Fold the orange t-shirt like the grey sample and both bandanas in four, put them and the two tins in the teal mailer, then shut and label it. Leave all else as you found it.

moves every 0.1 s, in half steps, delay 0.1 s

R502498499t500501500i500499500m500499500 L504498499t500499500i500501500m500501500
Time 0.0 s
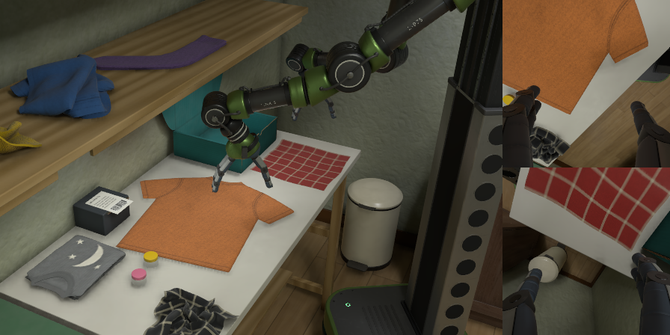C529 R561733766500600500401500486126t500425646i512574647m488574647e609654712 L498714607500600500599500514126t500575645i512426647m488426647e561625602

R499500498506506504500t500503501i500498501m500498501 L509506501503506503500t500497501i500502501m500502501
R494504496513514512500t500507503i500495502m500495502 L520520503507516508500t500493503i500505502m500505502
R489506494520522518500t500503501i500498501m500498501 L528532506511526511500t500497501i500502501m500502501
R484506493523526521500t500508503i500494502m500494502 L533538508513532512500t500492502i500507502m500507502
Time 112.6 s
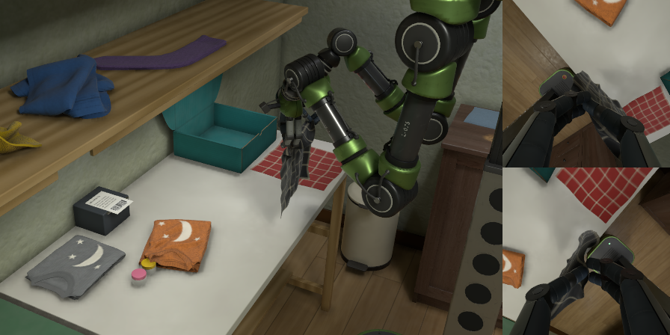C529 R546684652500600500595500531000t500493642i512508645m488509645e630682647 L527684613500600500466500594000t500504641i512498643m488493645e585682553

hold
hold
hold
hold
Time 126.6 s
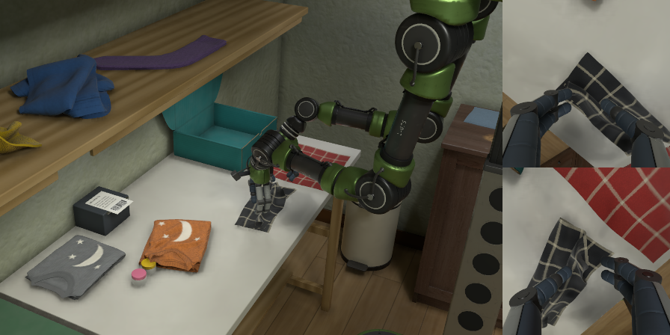C529 R529743669500600500595500531042t500470646i512529647m488529647e628682650 L510743628500600500466500594041t500530646i512471647m488471647e582682556

Re498536501 Le498536501
R502496499e496540501 Le498542501
Re496546501 Le497546503
Re494548502 Le497550503
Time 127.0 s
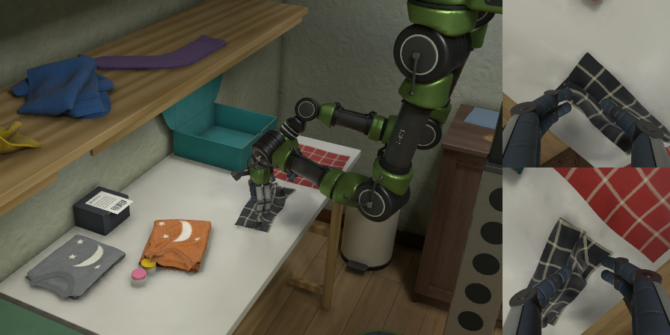C529 R529743669500600500595500531042t500470646i512529647m488529647e628688649 L510743629500600500466500594041t500530646i512471647m488471647e582688556

Re493552503 Le495552504
Re491552504 Le493554505
Re491554504 Le492554507
Re489554504 Le492554507
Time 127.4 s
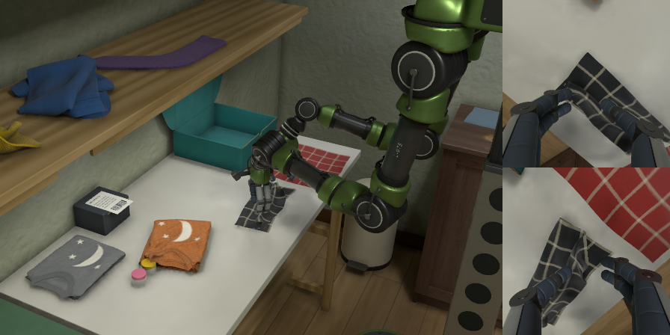C529 R529742670500600500595500531042t500470646i512529647m488529647e628696650 L510743629500600500466500594041t500530646i512471647m488471647e581697556

Re487554505 Le490554508
Re485552506 Le488554509
Re484552504 Le489552511
R502500499e483550505 Le487552511
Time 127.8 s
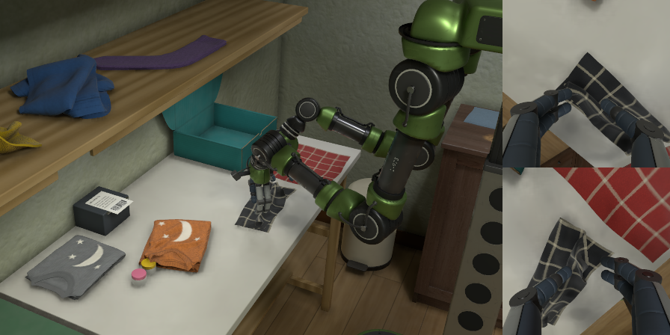C529 R529742670500600500595500531042t500470646i512529647m488529647e626705650 L510743629500600500466500594041t500530646i512471647m488471647e580706557

Re483550505 Le487550511
Re483544505 Le487544511
Re484538504 Le487540511
Re485532506 Le488532509
